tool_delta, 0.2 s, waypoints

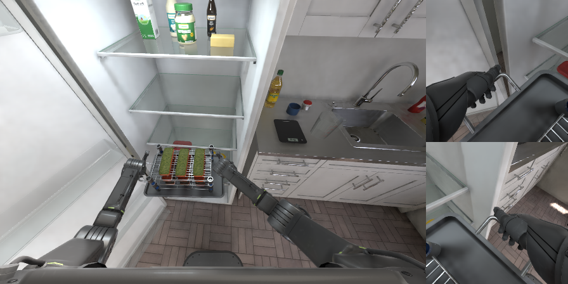R 66 720 400, -37 88 29, 93 32 20, 0, tips 53 81 67, 19 65 86, 4 60 87, -11 57 83, -26 54 73. L -361 722 406, 36 89 28, 92 -30 -23, 0, tips 54 -81 67, 19 -65 86, 4 -59 86, -11 -57 83, -26 -55 74. Base. Head 0 49. Camera 755, 0 76 65, 100 0 0

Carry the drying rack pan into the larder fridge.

R496497490498499499500t498501500i501497498m500500500r500500500l501499500 L496504490502499500500t500500500i501502498m500500500r500500500l500500500 B542500500
